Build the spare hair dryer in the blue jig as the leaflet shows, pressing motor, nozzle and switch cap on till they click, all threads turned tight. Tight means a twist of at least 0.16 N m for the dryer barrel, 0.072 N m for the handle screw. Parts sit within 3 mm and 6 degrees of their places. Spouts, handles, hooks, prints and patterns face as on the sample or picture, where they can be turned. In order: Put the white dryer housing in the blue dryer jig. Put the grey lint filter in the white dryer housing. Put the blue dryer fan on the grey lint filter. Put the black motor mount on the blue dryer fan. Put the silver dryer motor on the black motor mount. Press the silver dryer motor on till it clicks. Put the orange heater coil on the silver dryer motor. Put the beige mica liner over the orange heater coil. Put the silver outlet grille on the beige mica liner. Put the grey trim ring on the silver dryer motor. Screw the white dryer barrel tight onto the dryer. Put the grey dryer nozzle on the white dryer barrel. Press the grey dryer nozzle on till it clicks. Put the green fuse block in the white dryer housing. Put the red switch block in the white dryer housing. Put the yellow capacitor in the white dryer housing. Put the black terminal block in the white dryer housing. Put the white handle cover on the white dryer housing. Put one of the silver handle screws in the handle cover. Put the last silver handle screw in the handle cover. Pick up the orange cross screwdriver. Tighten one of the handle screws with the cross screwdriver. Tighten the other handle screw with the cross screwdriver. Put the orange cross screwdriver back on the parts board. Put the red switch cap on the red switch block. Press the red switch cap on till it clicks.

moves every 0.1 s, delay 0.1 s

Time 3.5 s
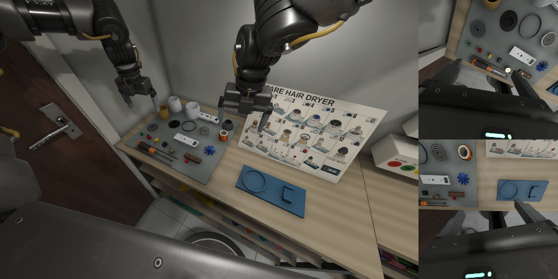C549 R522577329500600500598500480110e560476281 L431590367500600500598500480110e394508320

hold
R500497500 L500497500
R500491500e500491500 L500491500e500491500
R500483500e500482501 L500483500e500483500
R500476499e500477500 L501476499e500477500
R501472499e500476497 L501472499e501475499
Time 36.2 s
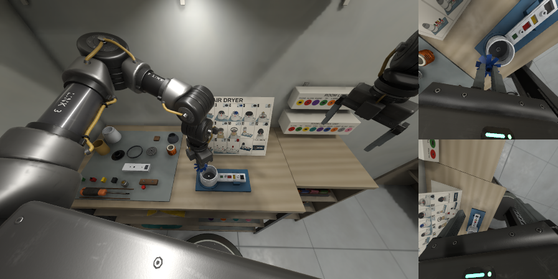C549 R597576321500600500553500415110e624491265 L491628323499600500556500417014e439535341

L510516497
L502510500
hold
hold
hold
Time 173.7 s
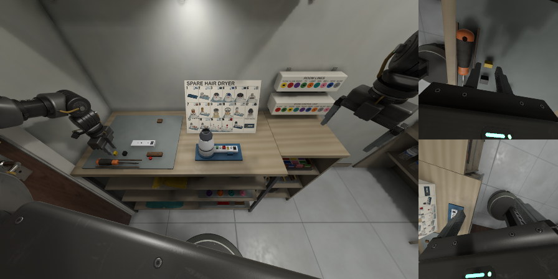C549 R597576321500600500553500415110e624491266 L373648355500600500499500600032e361549304

L500504500
L500509500
L500512500
L500511500
L500508500
L499504500
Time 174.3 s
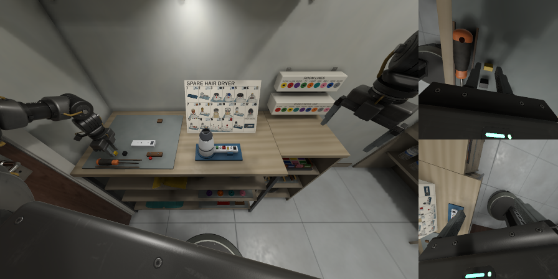C549 R597576321500600500553500415110e624491266 L373653356500600500499500600032e362550305

L499502499
hold
hold
L501499500500500500483
L501500501
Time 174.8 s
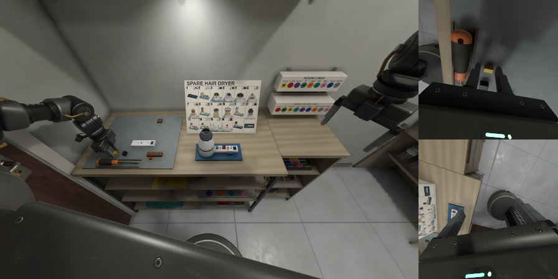C549 R597576321500600500553500415110e624491266 L373654355500600500499500600032e362551305

hold
hold
hold
hold
L501493500
L504485499
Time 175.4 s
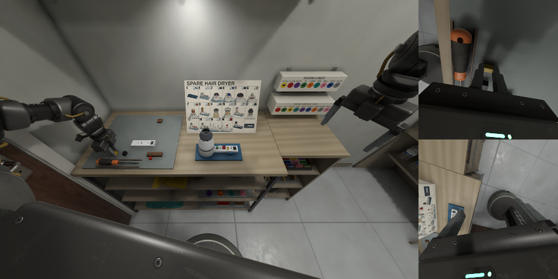C549 R597576321500600500553500415110e624491266 L373654356500600500499500600019e362551305

L515478496
L529474494
L542475492
L548479491
L552482491
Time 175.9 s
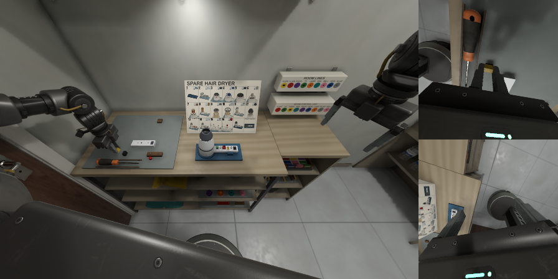C549 R597576321500600500553500415110e624491266 L384643354500600500499500600019e361547304

L553484491e514489516
L553485490e519488520
L552485490
L554485490
L553486490
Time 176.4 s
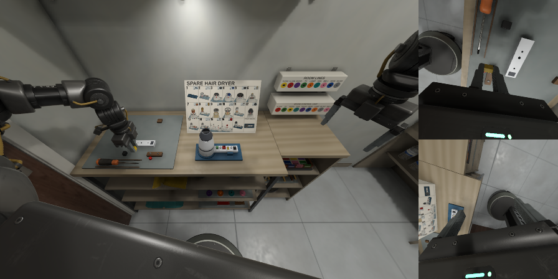C549 R597576321500600500553500415110e624491266 L411635349499600500499500600019e369542313

L553486491
L552487491e534487524
L554487491e542483525
L554487492e545478523
L554487492e546481521
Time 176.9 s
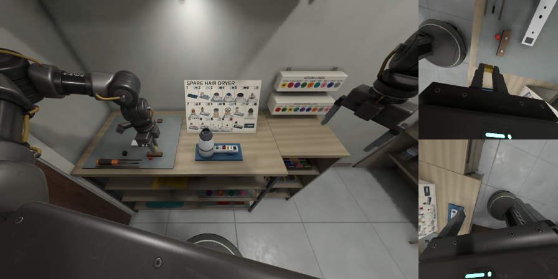C549 R597576321500600500553500415110e624491265 L439627345499600500499500600019e387535326

L553488493e545486518
L554488493
L555488495
L554489497
L554490499
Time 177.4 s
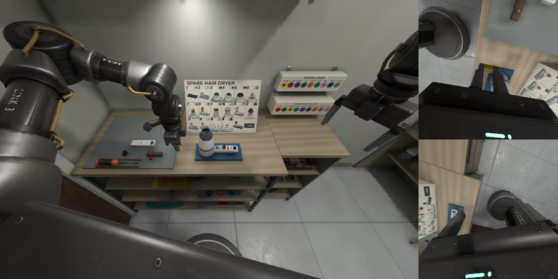C549 R597576321500600500553500415110e624491265 L467621342499600500499500600019e412528336

L554492502500499499500
L553494507e550497503
L551500514e550500501
L550505521e551504499
L546513526
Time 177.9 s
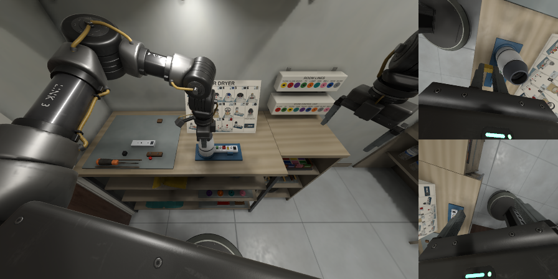C549 R597576321500600500553500415110e624491266 L495618345500600500498500600019e439526339

L543518529
L539526529
L536531528
L527537522
L519540515
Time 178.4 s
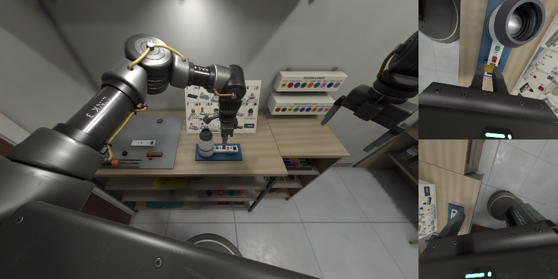C549 R597576321500600500553500415110e624491266 L517628359500600499498501600019e465536337

L509535508
L502525504
L499513502
hold
hold
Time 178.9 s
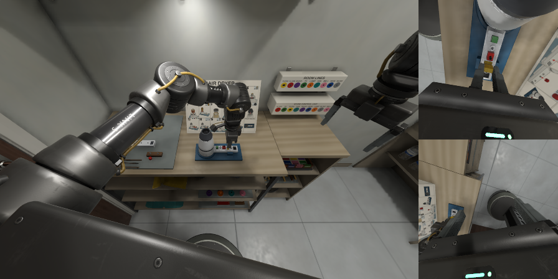C549 R597576321500600500553500415110e624491265 L523643363500600500498500600019e474548334

hold
hold
hold
hold
L499501499
L499503499
